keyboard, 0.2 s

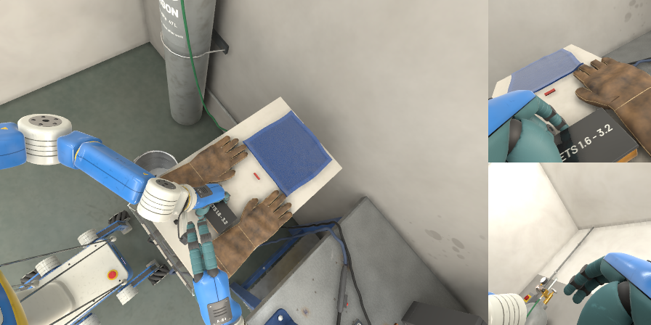R 19 475 12, -24 47 85, -13 -88 45, 59, tips 15 10 124, 22 84 125, 4 84 125. L 73 713 102, 21 95 -23, -77 2 -63, 41, tips 16 -9 124, 14 -85 125, 6 -45 63. Base. Camera 728, 21 92 32, 98 -22 0

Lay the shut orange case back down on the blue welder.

L> z4 thumb 0 9 0 index 0 -9 0
